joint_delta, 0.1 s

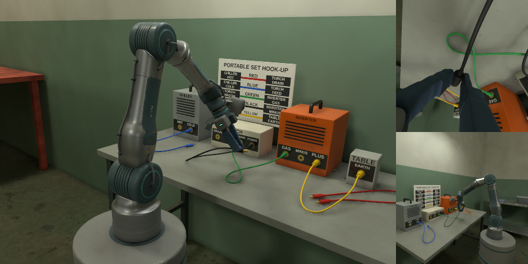R joints 5 7 119 -39 49 101, 484 -154 982, 15 -49 -86, 98 19 7, 19. Torso joints 62. Base. Camera -656 -577 1405, 84 45 -29, 48 -88 2

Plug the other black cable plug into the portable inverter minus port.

R546499491513434361481 B500500500
